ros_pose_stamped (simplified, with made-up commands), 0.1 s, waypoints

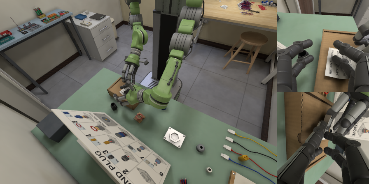R 534 43 100, 80 15 -58, 56 11 82, 0, tips 39 1 149, 18 9 147, -18 9 147, -18 -9 147. L 621 61 90, 3 -88 -47, -100 -4 0, 40, tips 18 28 147, 18 -28 147, -18 -28 146, -18 28 146. Base. Camera 876 396 626, -46 -39 -80, -55 83 -8
right_pose: {position: {x: 0.5344, y: 0.0433, z: 0.1002}, orientation: {x: 0.566, y: 0.683, z: 0.353, w: 0.296}}
right_gripper: {position: 0.0000}
right_thumb: {thumb_x: 0.0391, thumb_y: 0.0006, thumb_z: 0.1487}
right_index: {index_x: 0.0184, index_y: 0.0093, index_z: 0.1470}
right_middle: {middle_x: -0.0184, middle_y: 0.0088, middle_z: 0.1470}
right_ring: {ring_x: -0.0184, ring_y: -0.0087, ring_z: 0.1469}
left_pose: {position: {x: 0.6207, y: 0.0607, z: 0.0902}, orientation: {x: 0.619, y: -0.593, z: 0.370, w: 0.358}}
left_gripper: {position: 0.0404}
left_thumb: {thumb_x: 0.0180, thumb_y: 0.0281, thumb_z: 0.1466}
left_index: {index_x: 0.0184, index_y: -0.0283, index_z: 0.1466}
left_middle: {middle_x: -0.0184, middle_y: -0.0276, middle_z: 0.1462}
left_ring: {ring_x: -0.0184, ring_y: 0.0282, ring_z: 0.1463}
base: {forward: 0.0000, left: 0.0000, turn_left: 0.000}

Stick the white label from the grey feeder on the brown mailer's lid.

right_pose: {position: {x: 0.5348, y: 0.0437, z: 0.1002}, orientation: {x: 0.567, y: 0.683, z: 0.352, w: 0.296}}
right_gripper: {position: 0.0004}
right_thumb: {thumb_x: 0.0371, thumb_y: -0.0055, thumb_z: 0.1504}
right_index: {index_x: 0.0184, index_y: 0.0133, index_z: 0.1470}
right_middle: {middle_x: -0.0184, middle_y: 0.0133, middle_z: 0.1470}
right_ring: {ring_x: -0.0184, ring_y: -0.0132, ring_z: 0.1469}
left_pose: {position: {x: 0.6192, y: 0.0605, z: 0.0847}, orientation: {x: 0.619, y: -0.592, z: 0.372, w: 0.357}}
left_gripper: {position: 0.0413}
left_thumb: {thumb_x: 0.0181, thumb_y: 0.0283, thumb_z: 0.1466}
left_index: {index_x: 0.0184, index_y: -0.0289, index_z: 0.1473}
left_middle: {middle_x: -0.0184, middle_y: -0.0283, middle_z: 0.1470}
left_ring: {ring_x: -0.0184, ring_y: 0.0287, ring_z: 0.1470}
base: {forward: 0.0002, left: 0.0000, turn_left: 0.000}
